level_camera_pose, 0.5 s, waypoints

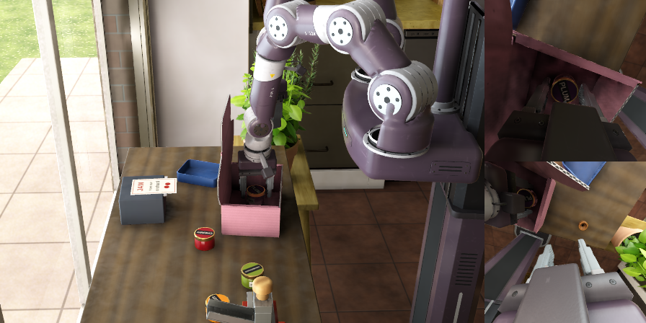R 76 689 1533, 1 100 0, -49 1 87, 50. L 37 837 1400, -1 99 17, 100 0 9, 58. Base. Camera 871, 0 47 88, 100 0 0
R519672633501600500451501587050 L509709600499599517600500509058 B500500500

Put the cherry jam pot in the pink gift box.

L509687589498599517600501509058 B501500500
